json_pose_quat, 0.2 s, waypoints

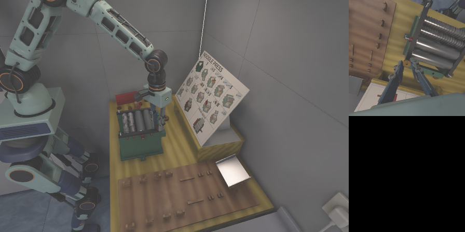R 523 -183 175, 1 0 -100, -55 83 0, 24. Base. Camera 403 -780 700, 24 75 -62, 96 -28 4
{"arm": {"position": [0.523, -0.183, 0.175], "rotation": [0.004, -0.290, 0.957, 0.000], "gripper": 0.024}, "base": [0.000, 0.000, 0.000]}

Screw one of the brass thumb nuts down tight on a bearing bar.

{"arm": {"rotation": [0.001, 0.173, 0.985, 0.001], "gripper": 0.013}}
